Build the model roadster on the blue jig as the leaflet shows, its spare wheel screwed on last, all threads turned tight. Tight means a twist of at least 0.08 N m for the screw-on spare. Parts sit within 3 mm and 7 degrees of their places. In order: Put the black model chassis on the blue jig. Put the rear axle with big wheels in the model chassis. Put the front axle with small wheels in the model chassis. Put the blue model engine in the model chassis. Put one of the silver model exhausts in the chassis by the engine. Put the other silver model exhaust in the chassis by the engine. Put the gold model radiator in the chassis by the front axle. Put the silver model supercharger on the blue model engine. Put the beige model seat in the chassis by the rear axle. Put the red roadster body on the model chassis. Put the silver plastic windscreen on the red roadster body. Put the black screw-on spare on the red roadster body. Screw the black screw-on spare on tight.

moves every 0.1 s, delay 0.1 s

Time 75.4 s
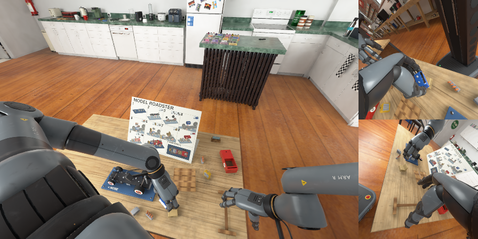C541 R551651301500600498424501564096t517487622i529606623m506607625r482607621e592523258 L484664316499600500427499569038t517483623i526428624m506428625r487458556e405560318 E538541

R460491524501488501500 L454499524500487500500
R465492522501489501500 L455499525500487500500
R473493517500491500500e472498510 L456499526500488500500
R484495510500495500500e486500505 L457498527500488500500
R495498504e497501501 L458498527500489500500
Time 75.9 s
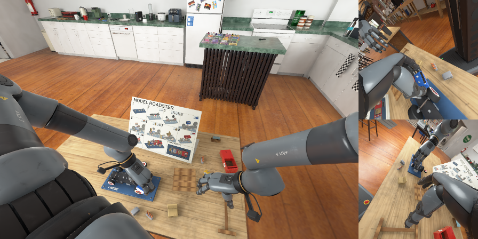C541 R533646313500600498412501548096t517487622i529606623m506607625r482607621e570520269 L459663330499600500413499549038t517483623i526428624m506428625r487458556e406540316 E538541

Re502501500 L467498521500491500500
L480499512500494501500
L487499508500497501500
L488500506500497500500
L488500507500497500500
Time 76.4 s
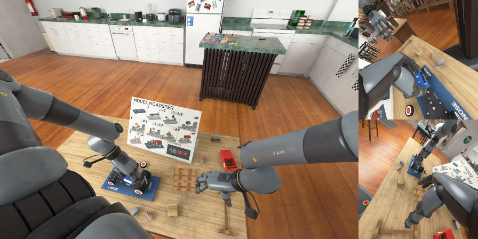C541 R532646313500600498412501548096t517487622i529606623m506607625r482607621e569520270 L444663340499600500407499537038t517483623i526428624m506428625r487458556e407537316 E538541

L488500507500497500500
L488500507500497500500e497503497
L480499512500495500500e492506492
L468499519500491500500e489510490
L468506520500491500500
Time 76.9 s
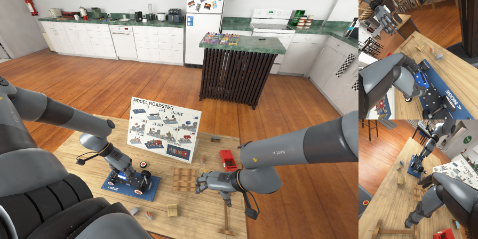C541 R532646313500600498412501548096t517487622i529606623m506607625r482607621e569520270 L435663345499600500404499529038t517483623i526428624m506428625r487458556e405538314 E538541

L481518513500495500500
L493520505t503480497r500499500e485532486
R500500500 L499510501
hold
L501499499501500501500
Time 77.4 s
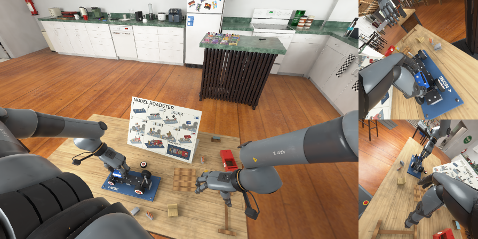C541 R532646313500600498412501548096t517487622i529606623m506607625r482607621e570520269 L428669350500600500403500523039t517483624i526428624m506428625r486457556e398551307 E538541

hold
hold
hold
L503504499499500500500
L506506498499501501500
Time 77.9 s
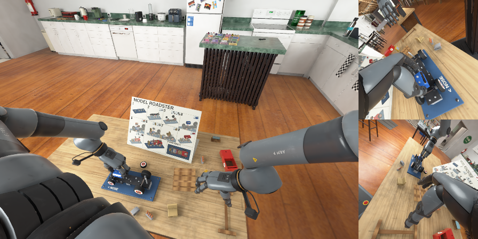C541 R532646313500600498412501548096t517487622i529606623m506607625r482607621e570520269 L428669350499600500403499523039t518483624i526428624m506428625r486457556e398550308 E538541

L505504499
hold
L500502500t501479496e497506496
L500505500e495511494
L500506499
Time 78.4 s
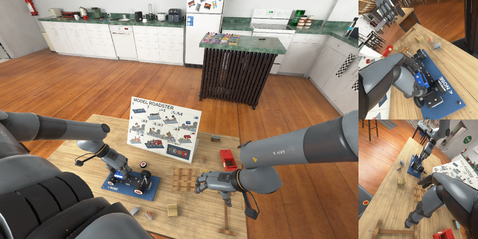C541 R532646313500600498412501548096t517487622i529606623m506607625r482607621e569520269 L429671350498600500403498524038t517483624i526428624m506428625r486457556e397553307 E538541

L500505500
L501503500
hold
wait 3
Lt500490499i500505499m500505499
Lt501500500i500501500m500501500
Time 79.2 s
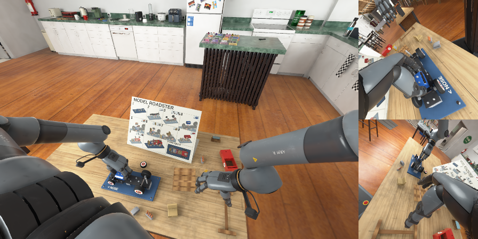C541 R532646313500600498412501548096t517487622i529606623m506607625r482607621e569520270 L429673350498600500403498524038t517483624i526428624m506428625r486457556e397556306 E538541

Lt500501500i500499500m500499500
Lt500501500i500498500m500498500
Lt500501500i500497500m500497500
Lt500502500i500497500m500497500
Lt500506500i501492500m500492500r500501504
L500500500t500504500r500501505
Lt500501500r500501505
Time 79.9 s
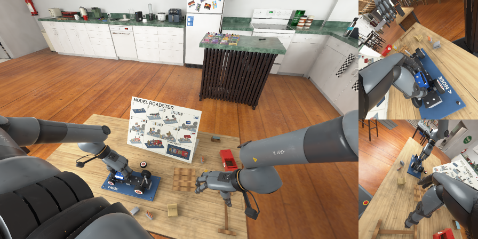C541 R532646313500600498412501548096t517487622i529606623m506607625r482607621e569520269 L429673350498600500403498524048t517488624i526424625m506424625r486457557e397556306 E538541

Lr500501505
Lt500498500r500501505
Lr500501504
hold
Lr500500501
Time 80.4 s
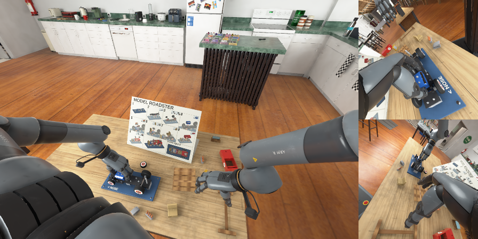C541 R532646313500600498412501548096t517487622i529606623m506607625r482607621e569520269 L429673350498600500403498524054t517489624i527419624m506418625r487459565e397556306 E538541

Lr500500501
L500496500
Re500499500 L500489500e498492497
L500484500e498488495
L500485499e499488498
L501489499e499492498
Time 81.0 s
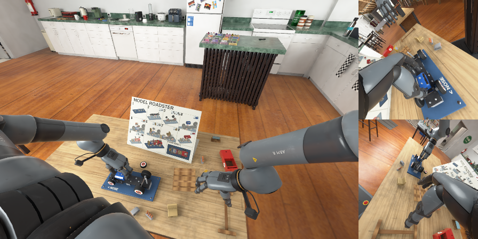C541 R532646313500600498412501548096t517487622i529606623m506607625r482607621e569521270 L429670350498600500403498524054t517489624i527419624m506418625r487460567e396553305 E538541

Le499498498
hold
hold
L500499500
hold
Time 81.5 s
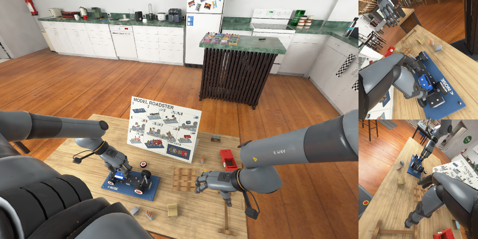C541 R532646313500600498412501548096t517487622i529606623m506607625r482607621e569520269 L429666350498600500403498524054t517489624i527419624m506418625r487460567e396551304 E538541

hold
L511494503500499501500t500495500i499506500m500506500
L524490506500499502500t500489500i499511500m500512500
L538492510500499503500t500488500i499512500m500512500
L548497513501498504500t500489500i499512500m500512500
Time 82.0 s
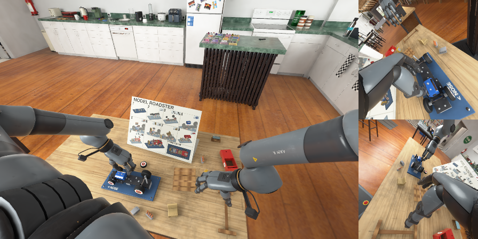C541 R532646313500600498412501548096t517487622i529606623m506607625r482607621e570520270 L436664351496600499403496523040t517482624i526426625m506426625r487460567e398548306 E538541

L551500514501497505500t500491500i500505500m500506500
L551501514500497505500t500496500i500504500m500504500
L552500514500498504500i500501500
L553500514501498503500t500496499i500504500m500504499r500500499
L552500514501497504500t500498500i500501500m500501500r500501500
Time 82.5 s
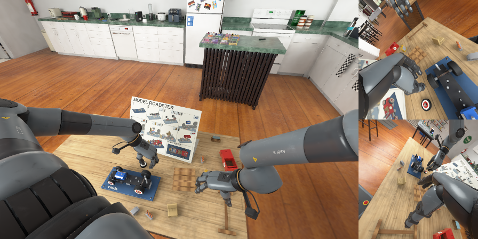C541 R532646313500600498412501548096t517487622i529606623m506607625r482607621e569520269 L464664359487599499403487519022t517473624i525434625m506435625r487460567e402556314 E538541

L552500514501497504500r500501500
L552499515501498504500r500500501
L552500515501498504500m500499500
L552500514501497504500
L551500513501497504500
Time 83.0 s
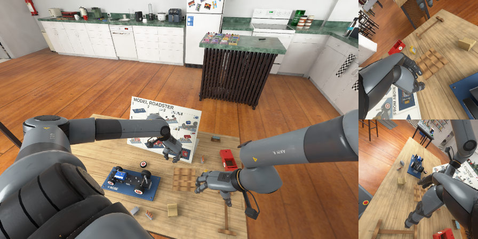C541 R532646313500600498412501548096t517487622i529606623m506607625r482607621e569520269 L492664367478598499403479514019t517471624i525435625m506436625r487460567e414574323 E538541

L551500514501498504500e542521518
L552501514501498504500
L552501514501498504500
L551501513500498504500
L550501514500498504500
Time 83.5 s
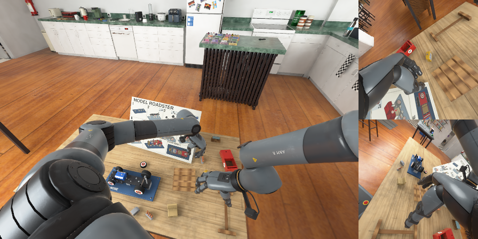C541 R532646313500600498412501548096t517487622i529606623m506607625r482607621e569520270 L518665374471596499405471510019t517471624i525435625m506435625r487460567e439587332 E538541

L548503513501498504500
L534512509501498503500
L518520504
L506516502
hold
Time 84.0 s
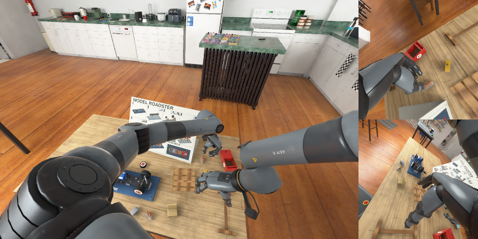C541 R532646313500600498412501548096t517487622i529606623m506607625r482607621e569520270 L539671380465594497407465507019t517471624i525435625m506435625r487460567e465591335 E538541

hold
hold
hold
hold
L496510500500500501500
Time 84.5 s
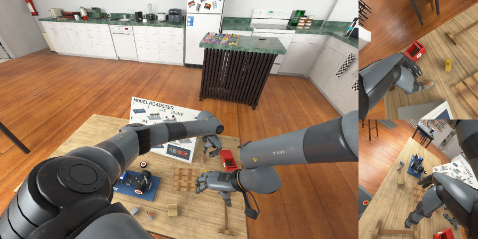C541 R532646313500600498412501548096t517487622i529606623m506607625r482607621e569520270 L539672380465594498406466507019t517471624i525435625m506435625r487460567e466592334 E538541

L492519501
L491521501501500501500
L492518501
L494515500
L496512500500500500500
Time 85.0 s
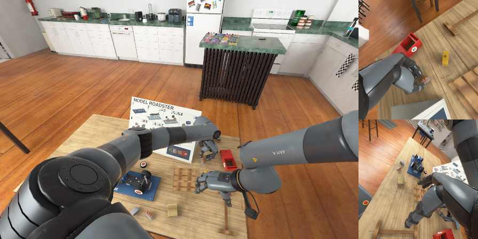C541 R532646313500600498412501548096t517487622i529606623m506607625r482607621e569520270 L536680380464593498407464507019t517471624i525435625m506435625r487460567e467594333 E538541

L497507500
hold
hold
hold
Lt500494500i500505500m500505500
hold
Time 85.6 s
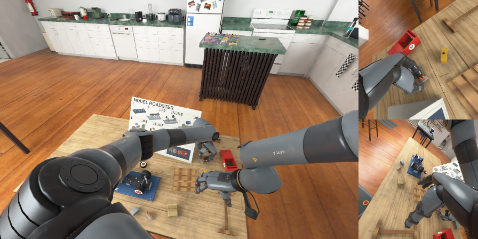C541 R532646313500600498412501548096t517487622i529606623m506607625r482607621e569520270 L534683380464593498407464507019t517471624i525435625m506435625r487460567e468595332 E538541

Lt500494500i500505500m500505500
Lt500494500i499505500m500506500
Lt500494500i500505500m500506500
Lt500494500i499505500m500506500
Lt500498500i499506500m500505500
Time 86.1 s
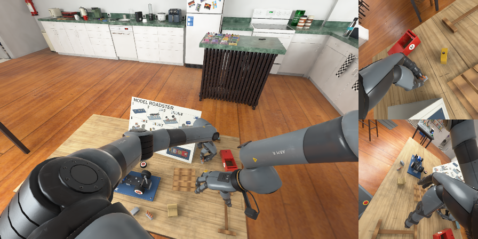C541 R532646313500600498412501548096t517487622i529606623m506607625r482607621e569520270 L534683380464593498407464507003t517463624i524442625m506443625r487460567e468595332 E538541

Lt500491497i500504499m500504498r500500499
Lt502477490i499510495m500509494r500500497
Lt505465482i499515492m500514491
Lt506464480i499518491m500516490r500500497
Li498519491m500518490r500500497
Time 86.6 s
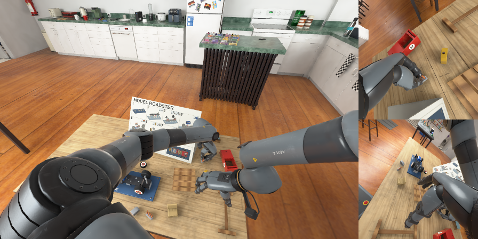C541 R532646313500600498412501548096t517487622i529606623m506607625r482607621e569520270 L534683380464593498407464507000t517459623i524444625m506446625r487460565e468595332 E538541

Lt504473487i499516493m500515492r500500497
Lt504477489i499514494m500513493r500500497
Lr500500497
L500491500t504476489
L499476499r500499497
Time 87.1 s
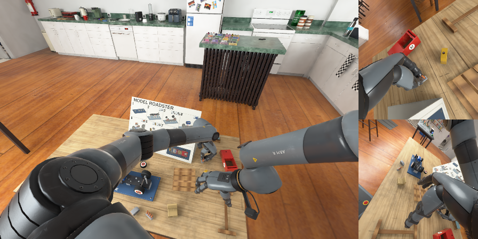C541 R532646313500600498412501548096t517487622i529606623m506607625r482607621e569520270 L534683380464593498407464507000t517459623i524444625m506446625r487460560e468595332 E538541

L494464498500502500500e476486510
L488459495500506500500t504474488i499515494m500514493r500499498
L480461492500510500500t505471485i499517492m500515491r500499499
L471468488499514500500t505468483i498519491m500517490r500499499
L464478486499517500500t506466482r500499499
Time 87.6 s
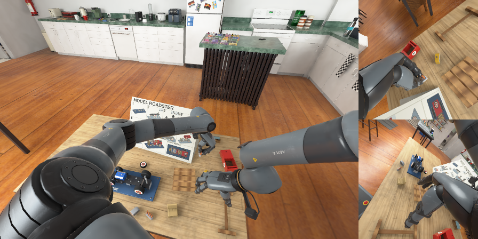C541 R532646313500600498412501548096t517487622i529606623m506607625r482607621e569520270 L529666379464593502408464514000t517459623i524444625m506446625r487458557e454588336 E538541

L461488485499518500500
L460495485499518500500
L461499485499519500500
L461501485499519500500
L461501485499518500500
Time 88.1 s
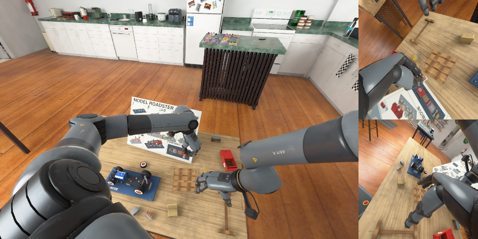C541 R532646313500600498412501548096t517487622i529606623m506607625r482607621e569520270 L507659370468594514419465548000t517459623i524445625m506446625r486457556e434581333 E538541

L460502485500518500500
L460502485500519500500
L461501486499519501500t506469484i499518492
L461501486499518501500t506468483e480475492
L461502485499518500500t506467482i498519491m500518490
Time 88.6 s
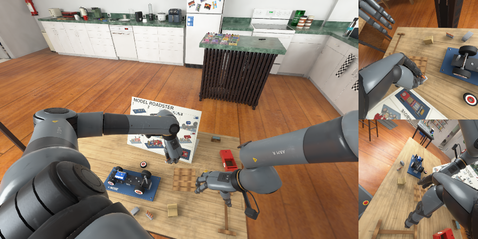C541 R532646313500600498412501548096t517487622i529606623m506607625r482607621e570520270 L485660363476594524441466573000t517459623i524445625m506446625r486457556e419572328 E538541

L461502485499518500500t505472487i499516493m500515492
L461501486500519500500t504476489i499514494m500513493
L460501486500519500500
L461501485500518500500
L461501486500518500500
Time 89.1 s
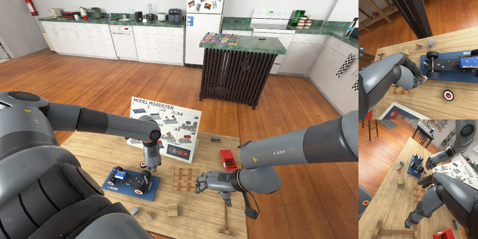C541 R532646313500600498412501548096t517487622i529606623m506607625r482607621e569520270 L464660355486594531470466589000t517459623i524444625m506446625r486457556e409556322 E538541

L461501486499519501500
L460501486499519501500
L460501486499518500500
L461501486500518500500
L461501486500519500500
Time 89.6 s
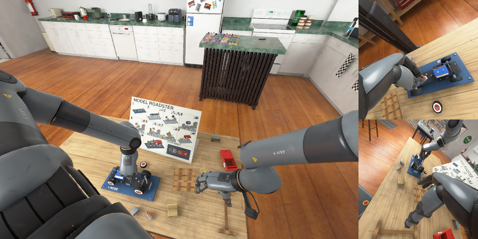C541 R532646313500600498412501548096t517487622i529606623m506607625r482607621e569520270 L442661347498594533503467594000t517459623i524444625m506446625r486457556e407540317 E538541

L460501486499519500500
L468508489500515500500
L481519494500509501500
L491520497500504501500i499515494
L497511499500501500500t505474488i499516493m500514492
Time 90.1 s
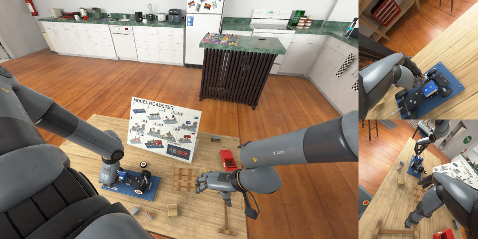C541 R532646313500600498412501548096t517487622i529606623m506607625r482607621e569520270 L427665342507594532527467591000t517459623i524444625m506446625r486457556e408534316 E538541

Lt505476489i499515493m500513492
Lm500513493
Li499515494
hold
hold
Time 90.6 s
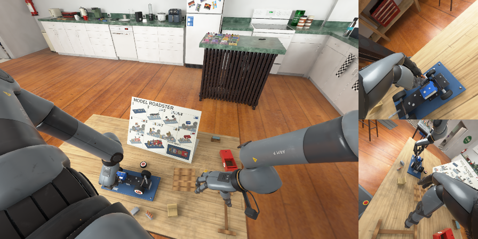C541 R532646313500600498412501548096t517487622i529606623m506607625r482607621e569520270 L426668341507594532528467590000t517459623i524444625m506446624r486457556e407536316 E538541

L501502502498501501500
L503504503496503502500
L504505504496503503500
L504505504496502503500
L503503502
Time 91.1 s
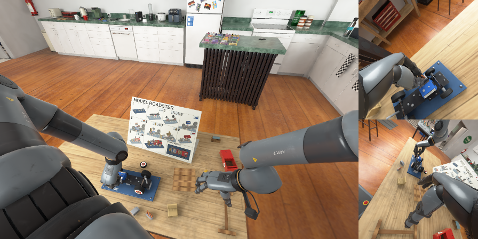C541 R532646313500600498412501548096t517487622i529606623m506607625r482607621e569520270 L427670342505596527532473591000t517459623i524444625m506446624r486457556e406541316 E538541

hold
L500502500500501500500
L500505499
L500506500
L500506501t504475489i499516493
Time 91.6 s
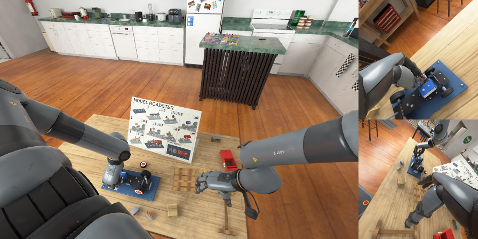C541 R532646313500600498412501548096t517487622i529606623m506607625r482607621e569520270 L427671343504597525533475591000t517459623i524444625m506446625r486457556e405545317 E538541

Lt504472486i499518491m500515491
Lt505469484i498520490m500517490
Lt505467482i498520490
L500504501t506468483
Lm500518489
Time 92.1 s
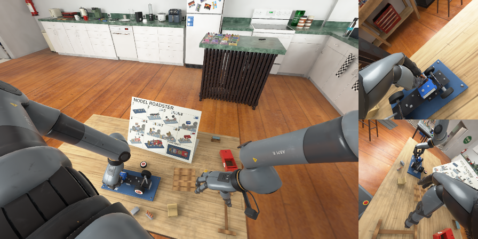C541 R532646313500600498412501548096t517487622i529606623m506607625r482607621e569520270 L427672343504597525533475591000t517458623i524444625m506446625r486457556e405546317 E538541

hold
hold
Lt497507502i501493501m500492500
Lt496510502i501493500
Lt496514503i501493500m500492499
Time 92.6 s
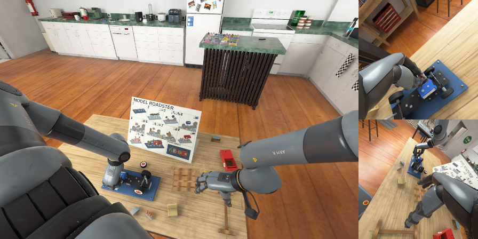C541 R532646313500600498412501548096t517487622i529606623m506607625r482607621e569520270 L427672343504597525533475591000t517458623i525441625m506442625r486457556e405546317 E538541

Lt496517503i501493500m500492499
Lt496517502i501493499m500494500
Lt497515502i500498500m500498501
Lt497511501i500501500m500501501
Lt499506500
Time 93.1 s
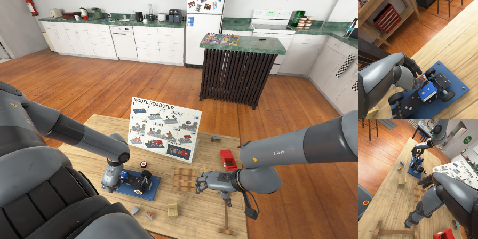C541 R532646314500600498412501548096t517487622i529606623m506607625r482607621e570520270 L427673342504597525533475591014t515464624i525433625m506434625r486457556e405546317 E538541

Lt499502499i500502500
L503501505t500498499m500501500
L502501503t501495499
Lt501493500
L501499501t501495500
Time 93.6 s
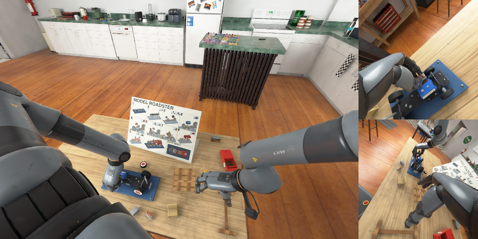C541 R532646313500600498412501548096t517487622i529606623m506607625r482607621e569520270 L427673343504597525533475591006t516458621i525435625m506436625r486457556e405546317 E538541

L500494499
L500489497
L499486497i500501500
L499486498
L500492499
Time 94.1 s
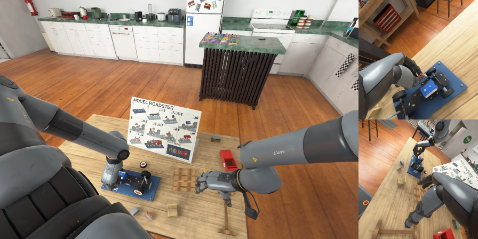C541 R532646313500600498412501548096t517487622i529606623m506607625r482607621e569520270 L427668342504597525533475591002t516454622i525435625m506436625r486457556e406541316 E538541

hold
L500500500
hold
R502500498 L501498499500499500500
R513502491500505500500 L508489496500497500500
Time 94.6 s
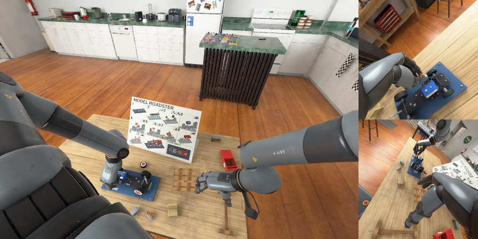C541 R532646313500600498412501548096t517487622i529606623m506607625r482607621e569520269 L427667342505597525533475591002t516454622i525435625m506436625r486457556e407539316 E538541

R525504483500511500500 L518480493500494500500i500500499
R534505476500515500500 L532484487501489500500
R538506472500517500500 L545494481501485500500
R539507471500517500500 L550499478500483500500
R538507472500517500500 L549500480501482500500i500500501
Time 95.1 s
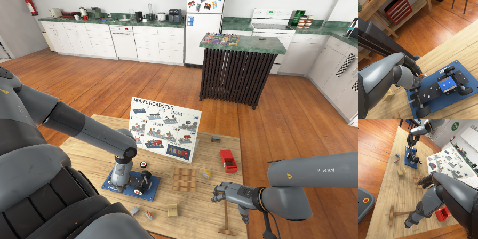C541 R547649302500600498426501568096t517487622i529606623m506607625r482607621e588521261 L443661335499596527515474595002t516454622i525435624m506436625r486457556e407536317 E538541

R538506473500517499500 L548501480501482500500i500501501
R538506472500517499500 L549500480501483499500i500501501
R539507472500518499500 L549500479501483499500
R539507472500518500500 L549500479501482500500
R539507472500517500500 L549500480501482500500
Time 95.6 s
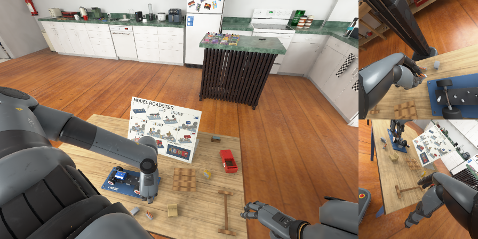C541 R569652287500600499453501588096t517487622i529606623m506607625r482607621e614531233 L470661324490596527483472594002t516454622i525435625m506436625r486457556e406552319 E538541

R539507472500517499500 L548500479501482500500
R538506472500517499500 L548500480501482500500i500500499
R538506472499518500500 L548500480501483500500
R538506472500518500500 L549500480501483500500
R538507472500517499500 L549500480500482500500
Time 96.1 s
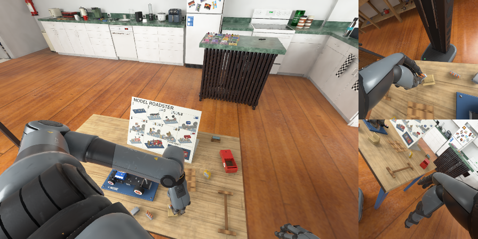C541 R588655273500600498481502598096t517487622i529606623m506607625r482607621e621538202 L494661314481595525456470585002t516454622i525435625m506436625r486457556e413577321 E538541

R539507472500517499500 L549499480500482500500
R539506472500518500500 L549499480501482500500
R538506472500518500500 L548500480501483500500
R537506473500517500500 L548500480501483500500
R532506476499514499500 L549500480501482500500
